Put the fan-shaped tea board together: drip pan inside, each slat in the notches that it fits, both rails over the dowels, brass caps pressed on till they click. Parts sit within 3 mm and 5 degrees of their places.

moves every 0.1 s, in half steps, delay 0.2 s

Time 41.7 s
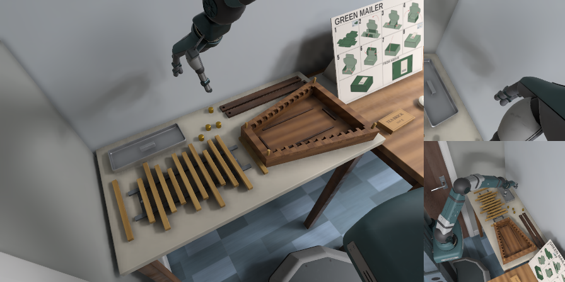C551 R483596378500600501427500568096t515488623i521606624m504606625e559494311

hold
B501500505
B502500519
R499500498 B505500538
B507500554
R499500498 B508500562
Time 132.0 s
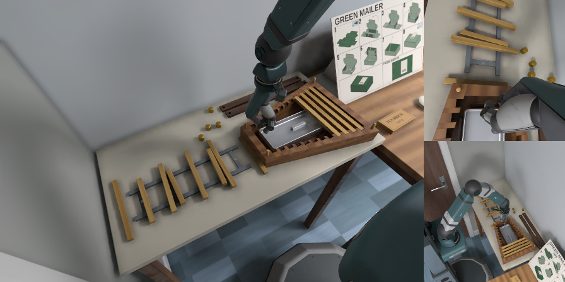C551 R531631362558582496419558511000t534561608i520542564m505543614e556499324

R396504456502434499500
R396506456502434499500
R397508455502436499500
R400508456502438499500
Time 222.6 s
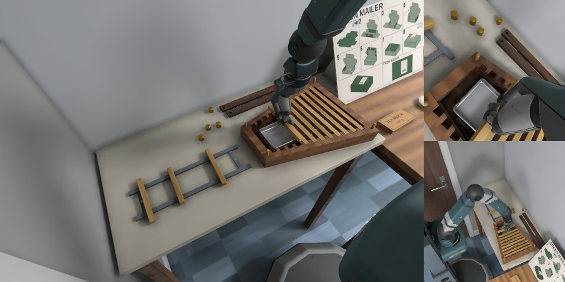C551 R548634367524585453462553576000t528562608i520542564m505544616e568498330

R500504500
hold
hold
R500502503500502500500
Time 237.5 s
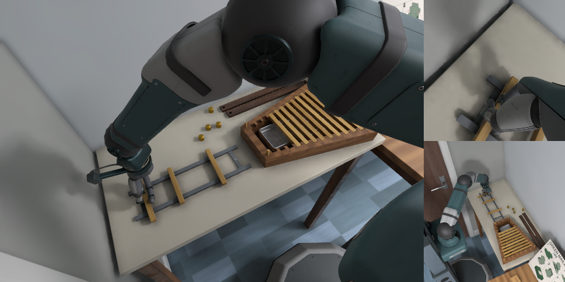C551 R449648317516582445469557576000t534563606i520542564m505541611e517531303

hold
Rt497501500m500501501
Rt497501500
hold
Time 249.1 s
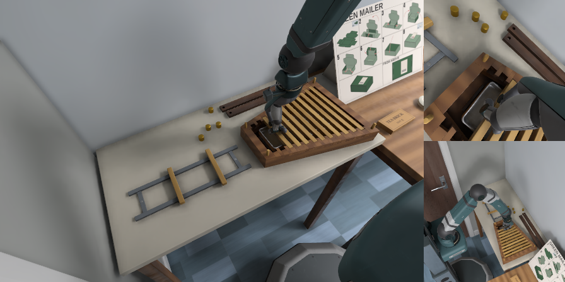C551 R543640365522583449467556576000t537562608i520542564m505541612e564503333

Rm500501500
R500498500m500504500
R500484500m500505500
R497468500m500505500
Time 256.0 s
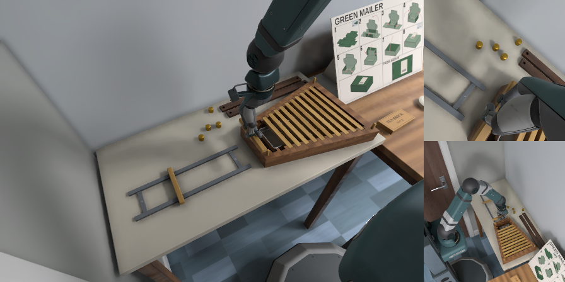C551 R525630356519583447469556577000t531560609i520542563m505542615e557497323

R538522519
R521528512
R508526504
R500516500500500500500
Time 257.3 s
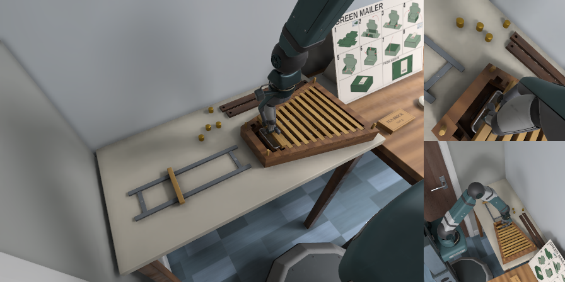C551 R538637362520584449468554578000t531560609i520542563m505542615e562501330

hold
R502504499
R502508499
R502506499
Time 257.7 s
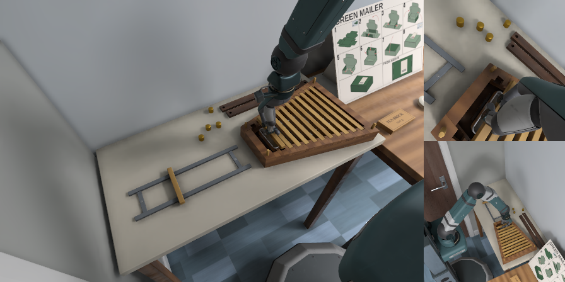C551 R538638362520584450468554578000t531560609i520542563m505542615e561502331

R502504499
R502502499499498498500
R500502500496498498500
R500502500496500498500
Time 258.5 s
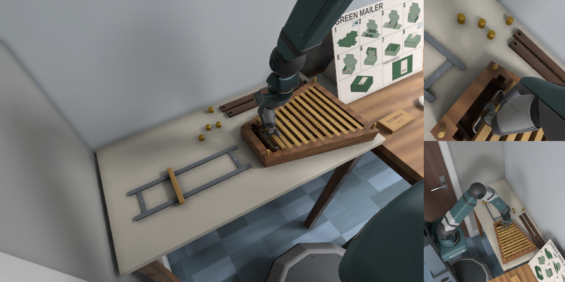C551 R538640362521583448468556576000t531559609i520542563m505541614e561503332

Rt498510494
hold
Rt499507496
Rt499504497
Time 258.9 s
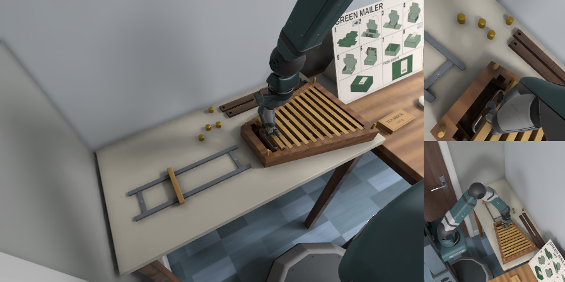C551 R538640362521583448468556576000t532563608i521542563m505541614e561503332

R502500499
R502500496500498500500
hold
R502502499497498500500
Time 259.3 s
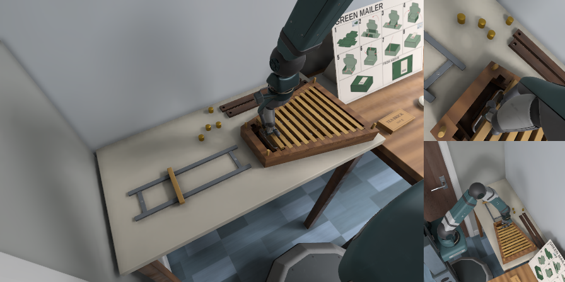C551 R538640362521583448467556576000t532563608i521542563m505541614e561503332

R500502500496500498500
hold
R501502502
R504502502t496499501i499500500
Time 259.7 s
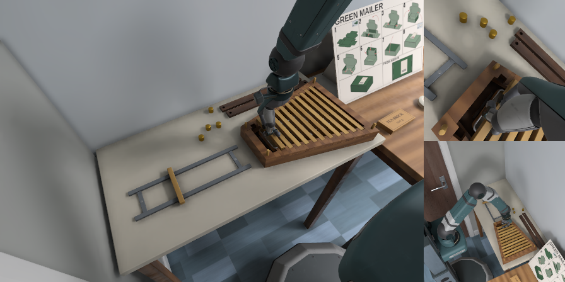C551 R538640362522582447467557575000t532563608i521542563m505541614e561503332

Rt496498501i498499500
Rt497497501
R503502500t497497501i498499500
Ri500499500
Rt498499500i501500500
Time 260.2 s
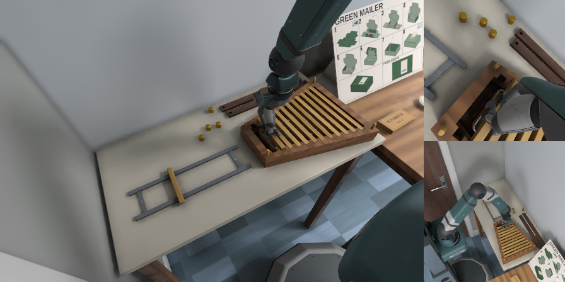C551 R538640362522582447467557575000t531561608i520542563m505540614e561503332

R503500498
R502500496
R502500496497500500500
R502502499496500498500
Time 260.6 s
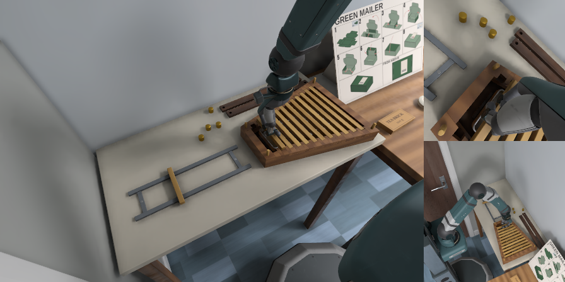C551 R538639362522582447467557575000t532561607i520541563m505540614e561503332

R500502500496500498500
R501502502
hold
hold
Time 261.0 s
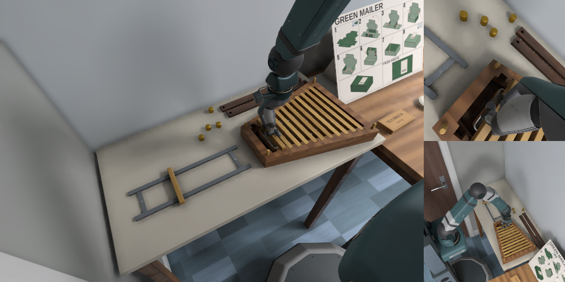C551 R538639362523581446468559574000t531561607i520541563m505540614e561503332

hold
Rt506504498i501501501
Rt506507497i501502501
Rt506509495i501502501
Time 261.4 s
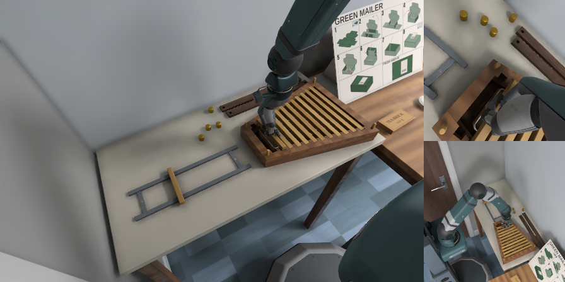C551 R538640362523581446468559574000t531561608i520541563m505540614e561504332

Rt503503498i500501500
Rt500497502i500499500
Rt499495504
hold
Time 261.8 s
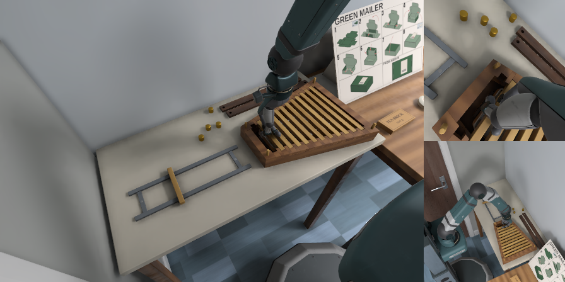C551 R538640362523581446468559574000t539567604i521543564m505540614e561504332

Rt499498502
hold
Rt499499501
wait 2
R500484500
R497468500
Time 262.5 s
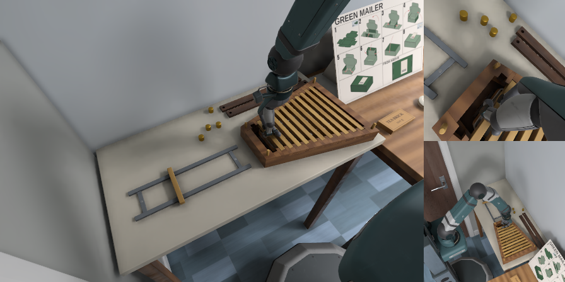C551 R538640362523581446468559574000t537562609i521542564m505540614e561504332

R481460491
R462464481
R439478470501502502500
R423494461
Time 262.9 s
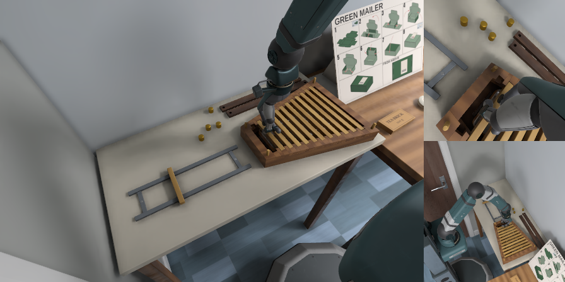C551 R537634361523581446468559574000t537562609i521542564m505542615e561500329

R412504455501502502500
R405506452501502502500
R403508449501504502500
R403510449501504502500
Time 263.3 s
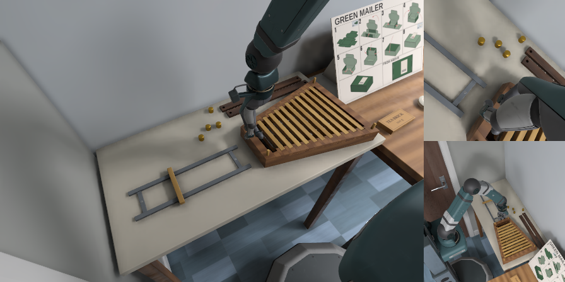C551 R522632353522581446468558575000t537562609i521542564m505542615e554499323

R403512449502502503500
R404514451502502503500
R405514452
R409512454500502503500
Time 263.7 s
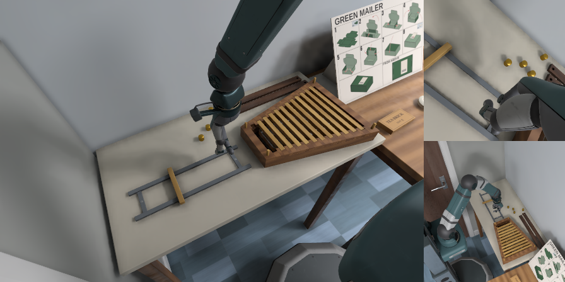C551 R501634343520582446469557576000t537562609i521542564m505542615e543503317

R419512459
R430510464501502504500
R441510468
R449510473
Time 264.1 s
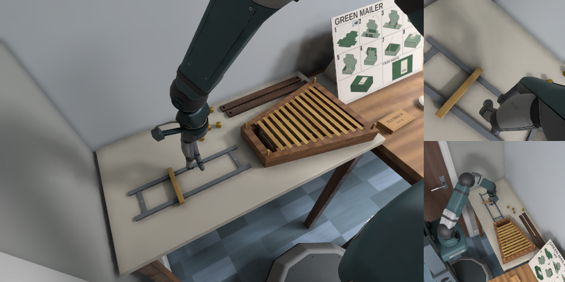C551 R482637333518582446469557576000t537562609i521542564m505542615e533509312

R462508481
R475506489
R488504494500502500500
hold
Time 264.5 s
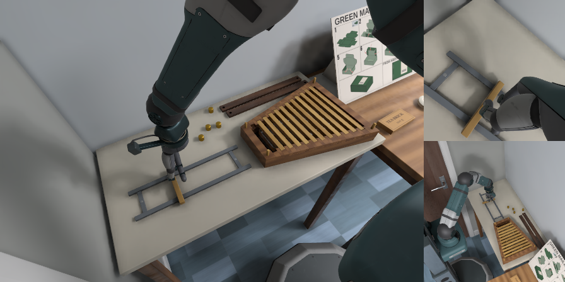C551 R471639327517582446469556576000t537562609i521542564m505542615e528514309

hold
hold
Rm500500497
hold
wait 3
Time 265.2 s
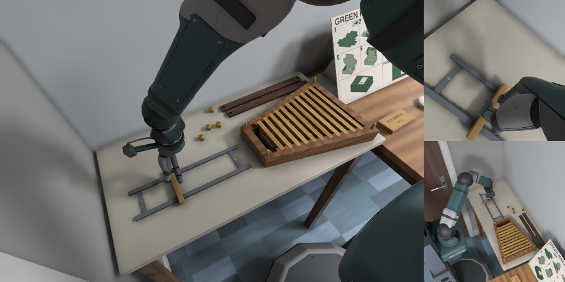C551 R469639327516582446469557577000t537562609i521542564m505542612e527515308

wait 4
R500510500
R498522501
R500526503
R501524502
R500520500
R500518500501502502500
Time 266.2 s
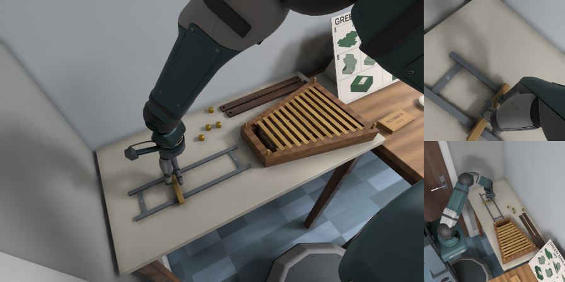C551 R469643327516582446469557576000t537562609i521542564m505542612e526517309

R500516500
R501514502500500500500
R500508500
R500504500
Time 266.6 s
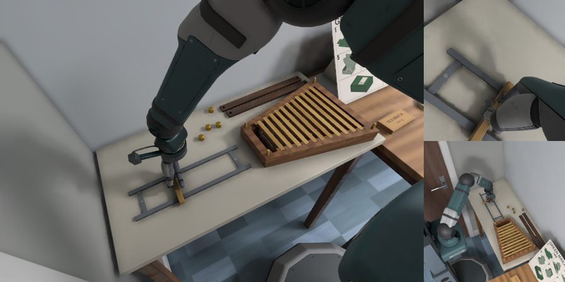C551 R469647327516583446469556577000t537562609i521542564m505542612e524520310

hold
hold
Rt494500501
hold
Rt494500501
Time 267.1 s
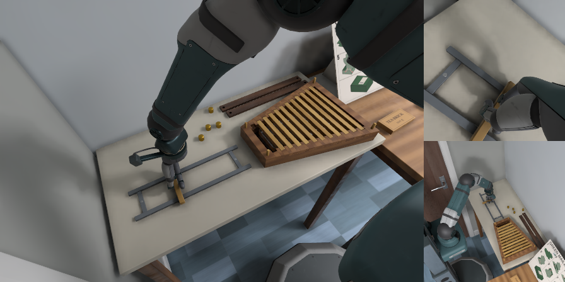C551 R469648327516582446469556577000t537562609i521542564m505542612e524521310

Rt495501499m500499500
Rt495499500
Rt496498501m500498500
Rt496498501
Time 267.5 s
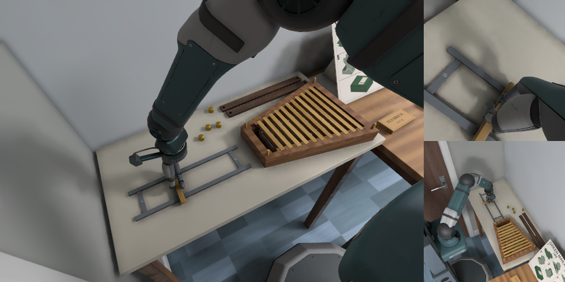C551 R469648327516583446469556577000t532561610i521542564m505542612e524521310

Rt497498500
Rt498499500
hold
hold
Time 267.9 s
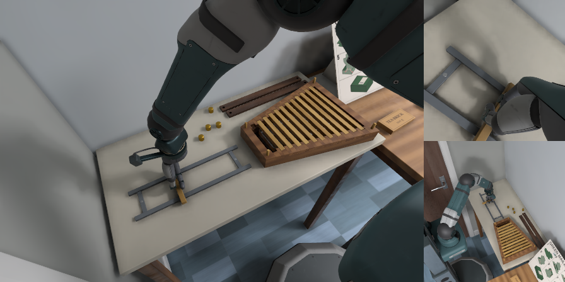C551 R469648327516582446469556577000t531559610i521542564m505540612e524521310

R500490500
R500478500
R503468500
R508464504
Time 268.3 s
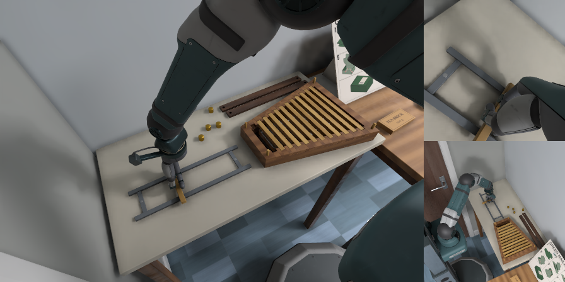C551 R469647327516583446469556577000t531559610i521542564m505540612e524520310

R524466513
R539470521
R562476532
R579480542
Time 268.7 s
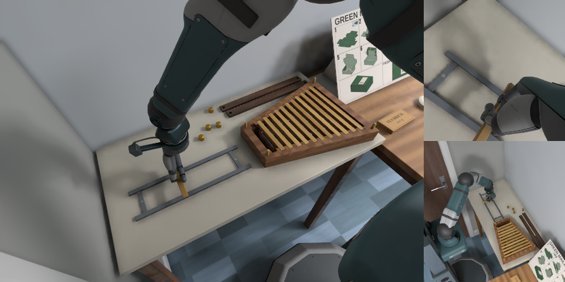C551 R472640329516583446469556577000t531559610i521542564m505540612e528515309

R591482548500500497500
R596482549
R597482551
R597480551
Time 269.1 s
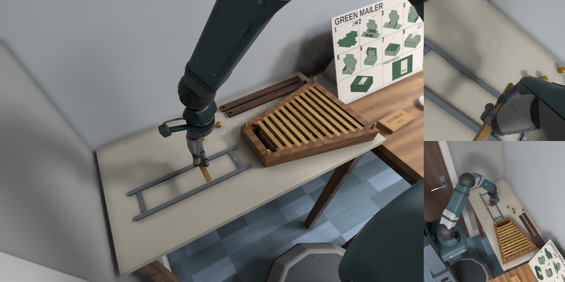C551 R489636338516583446470556577000t531559610i521542564m505540612e536507313

R594482549500498497500
R587484546
R583488544
R581492541
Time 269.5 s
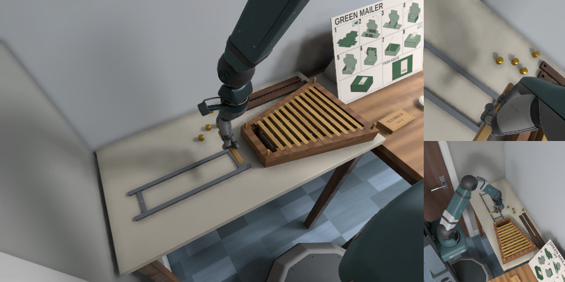C551 R509632348517583447470556577000t531559610i521542564m505540612e548501319

R574496538
R564500535499500498500
R551512527
R538524519
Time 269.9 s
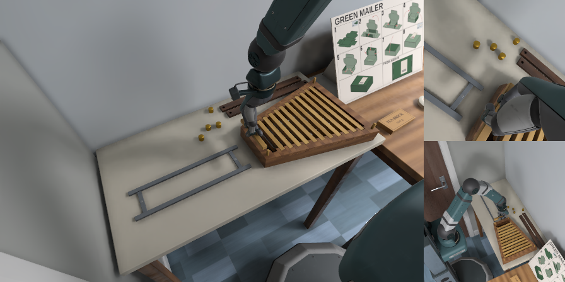C551 R525630356518583447470556578000t531559610i521542564m505540612e557498323

R520530511
R507526503
R500514500
R500504500
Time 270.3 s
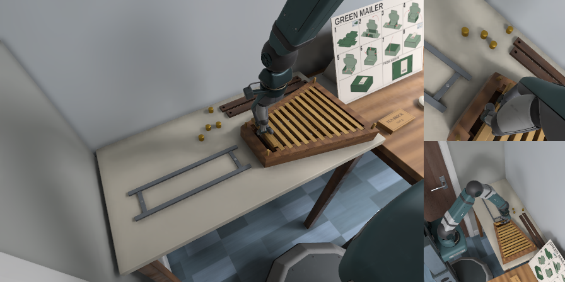C551 R532636360519583447471556577000t531559610i521542564m505540612e559501328

hold
hold
R500502500504498502500
R500504500508498504500
R502504499509500506500
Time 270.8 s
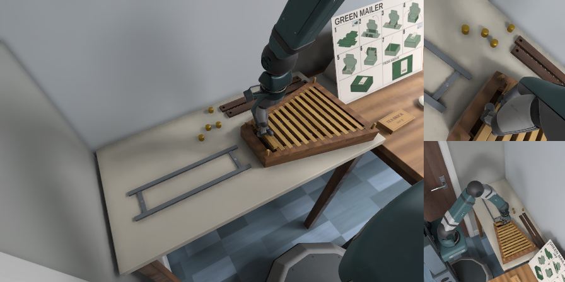C551 R532636360519583447471556577000t531559610i521542564m505540612e559501329

R500504500509500506500
R500506500
R500506500504500502500
hold
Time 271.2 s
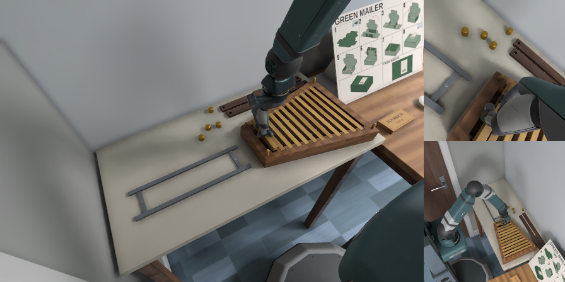C551 R532637360516586452468551580000t531559610i521542564m505540612e559500328

R502502499
hold
hold
R500504500
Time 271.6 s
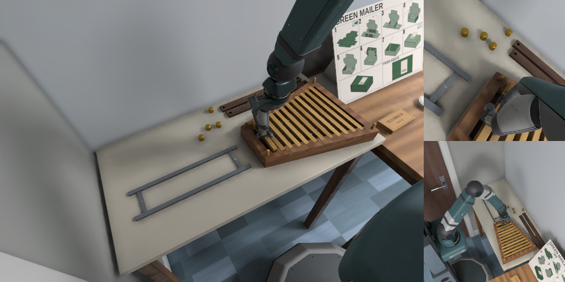C551 R532638360515587453468549581000t531559610i521542564m505540612e559500328

R500506500
R500506500
R502504499501498502500
hold
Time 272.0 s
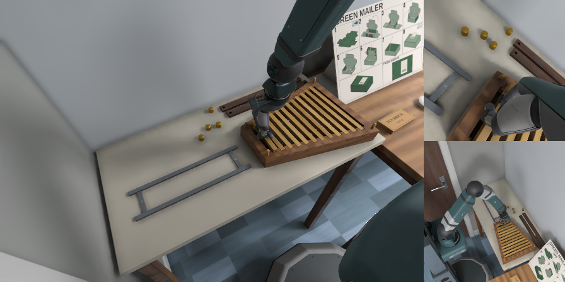C551 R532639360515587453468549581000t531559610i521542564m505540612e559501328

R502504496501500502500t496507497i499500499m500503500
Rt497511494m500504500
Rt498512492i499499499m500505500
Rt499511493i500499500
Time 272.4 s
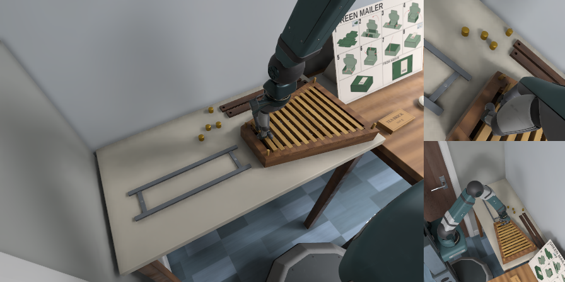C551 R532639360514588455467548582000t531560609i521542564m505540612e559501328

R498500501500500500500t499509494m500499500
R500500500t500506495m500495500
Rt500503497
Rt500500499m500495500
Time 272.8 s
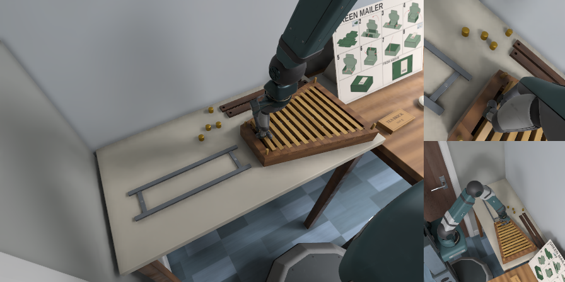C551 R532639359514588455467547582000t532565606i520542563m505545612e559500328

Rt500498500m501494498
R500500500t500497501
Rm501498497
Rt500499500m500503499
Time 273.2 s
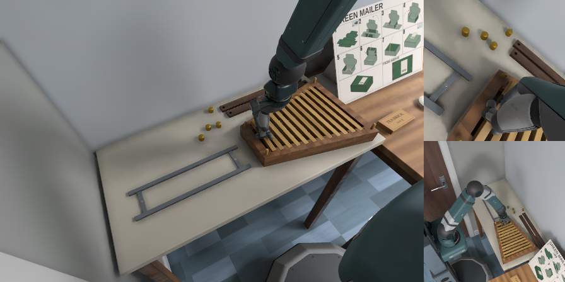C551 R532639360514588455467547582000t533563606i520542563m505540613e559500328

Rt500501499m499505501
R500502500499500498500t499502499m499506501
Rt497502501m500503501
Rt496501501m500500501
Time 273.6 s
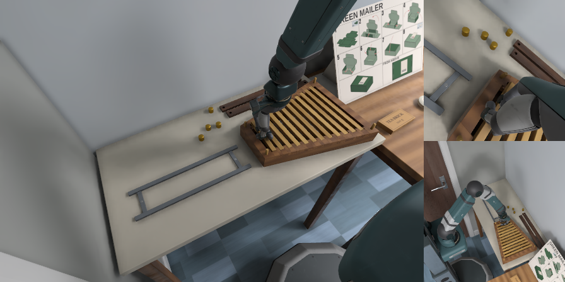C551 R532639359514588455467547582000t533561607i520542563m505540610e559501328

Rt497503500
Rt498503499
R500500500500500500500t499504498
Rt500505497
